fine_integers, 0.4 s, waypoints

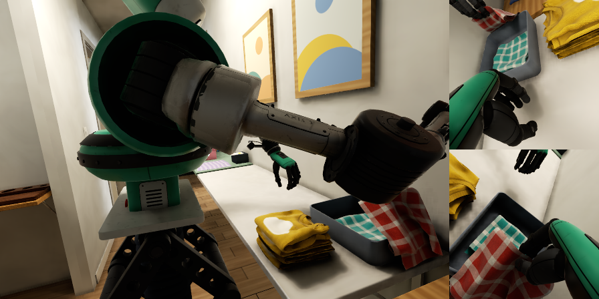R 568 -125 161, 0 -2 -100, -2 100 -2, 0, tips 16 43 123, 21 56 126, 4 55 125, -12 48 122, -28 50 110. L 446 205 107, 1 0 -100, -36 93 0, 30, tips 15 -24 124, 21 -69 125, 4 -69 126, -13 -70 121, -27 -72 109. Base. Camera 12 -543 408, 26 95 -16, 96 -27 -9
56768,-12547,16057,-345,31378,-273,0,1624,4274,12278,2067,5647,12600,440,5512,12522,-1215,4831,12198,-2766,5034,10958,44583,20455,10670,-5687,30844,7,2998,1495,-2413,12400,2090,-6914,12500,361,-6907,12560,-1289,-6966,12148,-2727,-7157,10949,0,0,0

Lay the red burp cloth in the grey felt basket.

56735,-8525,12149,-332,31351,-250,0,2044,7498,10467,1947,3326,11497,464,4346,11948,-1204,4885,12187,-2763,5030,10959,44584,20479,10662,-5687,30845,1,2990,1439,-2353,12403,2088,-6921,12498,360,-6901,12563,-1292,-6971,12145,-2805,-7110,10952,6,-23,0
